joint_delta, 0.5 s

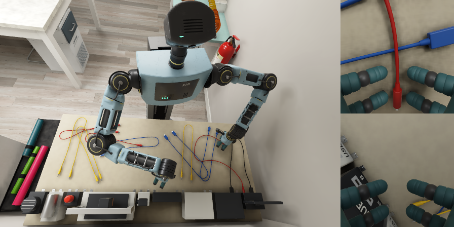R joints 52 31 -65 102 59 -99 -81, 441 -99 101, 0 0 -100, -79 61 0, 21, tips 19 -19 109, 19 19 109, -19 19 109, -19 -18 109. L joints 35 83 -76 119 62 -59 -3, 313 347 -4, -1 0 -100, -68 73 0, 21, tips 19 19 109, 19 -19 109, -19 -19 109, -19 19 109. Torso joints 794. Base. Camera 512 -191 984, -42 21 -88, 21 97 13

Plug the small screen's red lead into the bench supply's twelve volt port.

R500499500498500500499501t500500500i500501500m500501500r500499500 L495493497492490508504492t500496500i500505500m500505500r500496501 B500500500
